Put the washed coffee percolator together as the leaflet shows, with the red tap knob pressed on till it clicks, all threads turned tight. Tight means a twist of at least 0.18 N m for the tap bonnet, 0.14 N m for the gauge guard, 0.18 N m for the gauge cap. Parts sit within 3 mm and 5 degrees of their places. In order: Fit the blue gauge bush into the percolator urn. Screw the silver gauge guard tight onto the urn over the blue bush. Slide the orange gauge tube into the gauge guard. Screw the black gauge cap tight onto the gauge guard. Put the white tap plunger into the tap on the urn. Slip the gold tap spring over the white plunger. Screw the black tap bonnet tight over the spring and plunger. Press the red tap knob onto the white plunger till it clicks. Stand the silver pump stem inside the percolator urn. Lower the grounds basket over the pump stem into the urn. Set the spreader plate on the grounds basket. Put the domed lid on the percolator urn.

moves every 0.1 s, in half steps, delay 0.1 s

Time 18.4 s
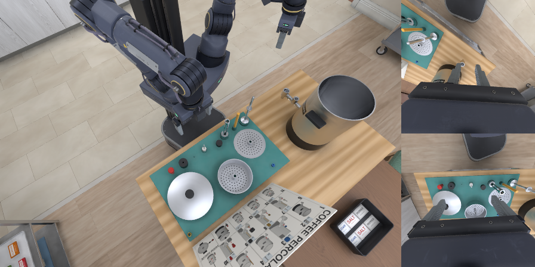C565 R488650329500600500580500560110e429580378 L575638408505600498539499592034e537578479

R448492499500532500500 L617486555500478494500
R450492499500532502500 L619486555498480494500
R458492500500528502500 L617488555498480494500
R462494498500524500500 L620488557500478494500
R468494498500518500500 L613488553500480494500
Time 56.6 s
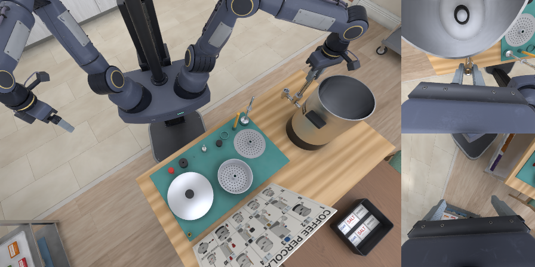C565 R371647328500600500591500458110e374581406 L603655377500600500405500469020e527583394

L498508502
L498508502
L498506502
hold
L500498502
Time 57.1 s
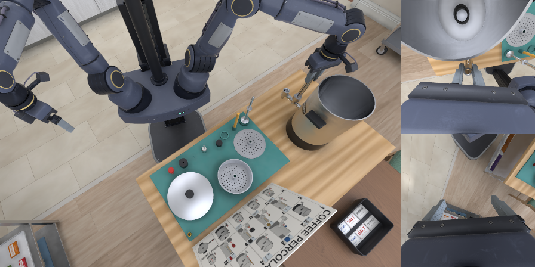C565 R371647328500600500591500458110e374581406 L602657377500600500405500469020e527583393

hold
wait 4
L498500502500546500500
L498500502500592500500
L498500502500608500500
L498500502500608500500
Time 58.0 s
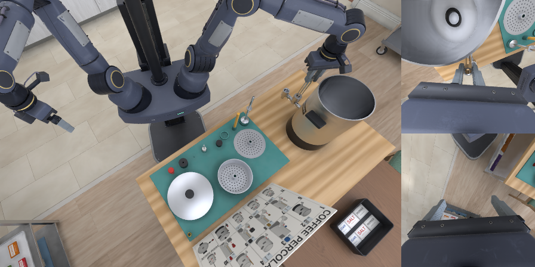C565 R371647328500600500591500458110e374581406 L602657377500600500400500502020e528583396

L498500502500610500500
L498500502500610500500
L500500502500610500500
L500500502500610500500
L500500502500610500500
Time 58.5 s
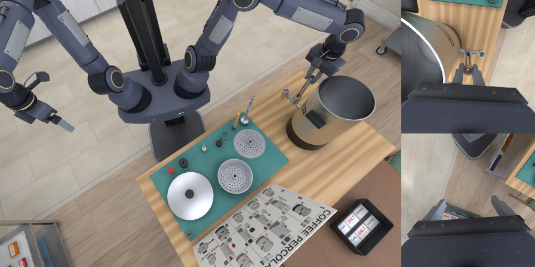C565 R371647328500600500591500458110e374581406 L602657377500600500450500587020e529583400

L500500502500610500500
L500500502500612500500
L500500502500608500500
L500500502500610500500
L500500502500608500500
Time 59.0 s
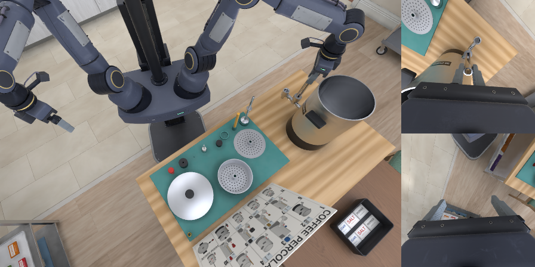C565 R371647328500600500591500458110e374581406 L602657377500600500550500587020e530583403

L500500502500610500500
L500500502500612500500
L500500502500610500500
L500500500500612500500
L500500500500610500500
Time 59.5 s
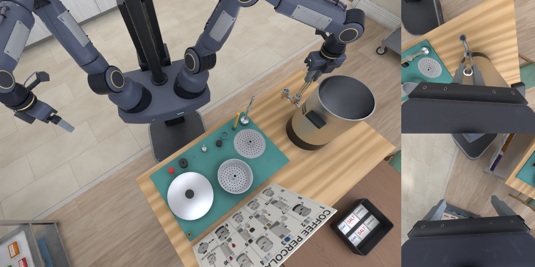C565 R371647328500600500591500458110e374581406 L602657378500600500600500502020e531583406

L500500500500608500500
L500500500500610500500
L500500500500610500500
L500500500500608500500
L498500500500602500500
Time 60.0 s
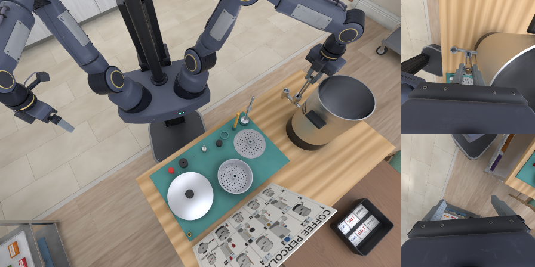C565 R371647328500600500591500458110e374581406 L603657377500600500553500415020e532584407

L498500502500564500500
hold
L498500502500504500500
hold
hold
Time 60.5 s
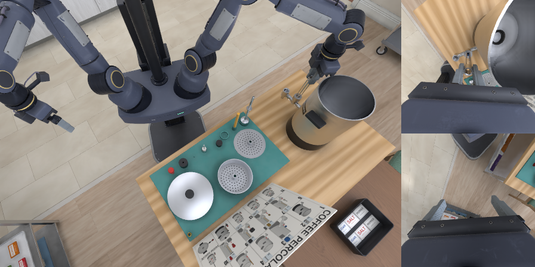C565 R371647328500600500591500458110e374581406 L603657377500600500506500400020e532584408

L498500500500500500511
hold
hold
hold
L500498502500492500500
L500498502500454500500
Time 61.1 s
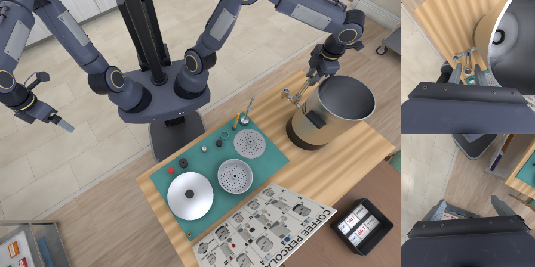C565 R371647328500600500591500458110e374581406 L603658377500600500506500400031e532584408

L498498500500416500500
L498498500500398500500
L498498502500394500500
L498500502500394500500
L498500500500392500500
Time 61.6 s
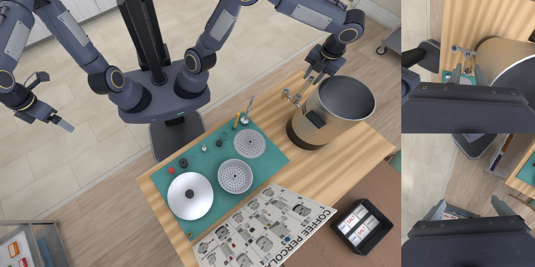C565 R371647328500600500591500458110e374581406 L603658377500600500578500437031e532584407

L500498502500394500500e495498488
L500498500500394500500
L498498500500394500500
L498498502500394500500
L498498502500394500500
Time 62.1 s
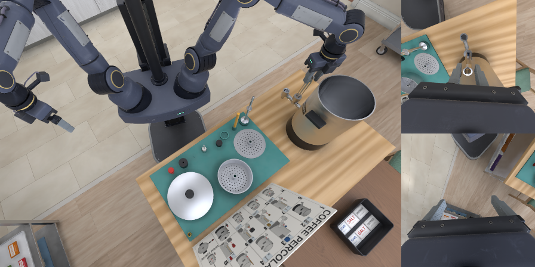C565 R371647328500600500591500458110e374581406 L603658377500600500598500522031e531583405

L498500502500394500500
L498500500500392500500
L498498500500392500500
L498498500500394500500
L498498502500394500500
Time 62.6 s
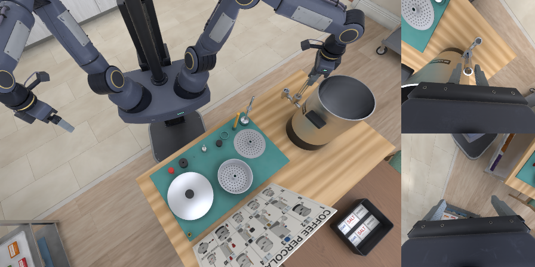C565 R371647328500600500591500458110e374581406 L602658377500600500525500597031e530583403

L500498502500392500500
L500498502500392500500
L498500500500394500500e493500482
L498500500500394500500
L498498500500392500500
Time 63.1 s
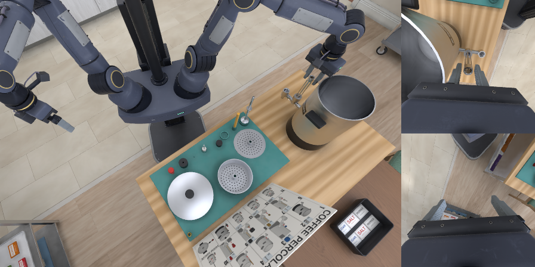C565 R371647328500600500591500458110e374581406 L603658377500600500432500573031e529583400

L498498502500392500500
L498498502500394498500
L498498502500402498500
L498498500500438500500
hold
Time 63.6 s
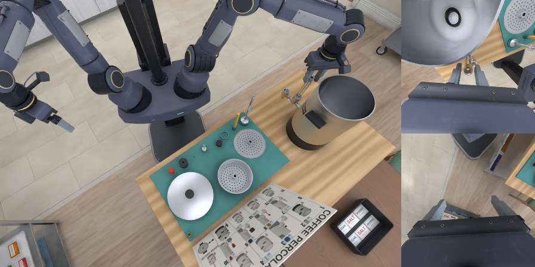C565 R371647328500600500591500458110e374581406 L602657377500600500401500487031e528583396

L500500502
hold
L498498502500500500469
hold
hold
hold
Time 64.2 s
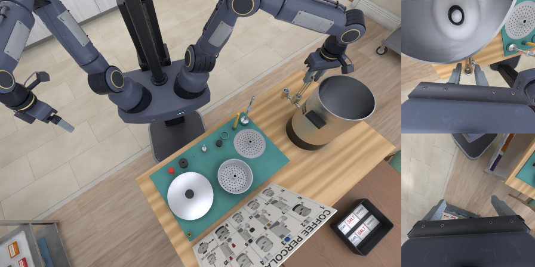C565 R371647328500600500591500458110e374581406 L602658377500600500401500483031e528583395

hold
hold
L500500502500508500500
L500500502500548500500
L498500502500592500500
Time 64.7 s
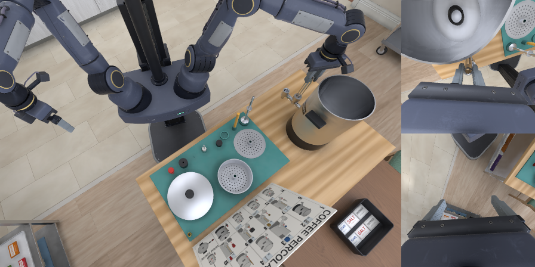C565 R371647328500600500591500458110e374581406 L602658377500600500401500485020e528583395

L498500502500614500500
L498500502500616500500
L498500502498618500500
L498500502500616500500
L498500502500616500500
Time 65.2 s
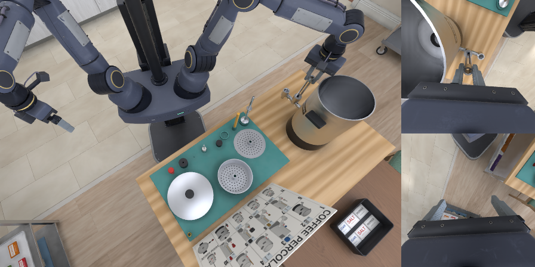C565 R371647328500600500591500458110e374581406 L602658377500600500434500575020e529583400

L498500502500618500500
L498500502500618500500
L498500502500616500500
L498500502500616500500
L498500502500616500500
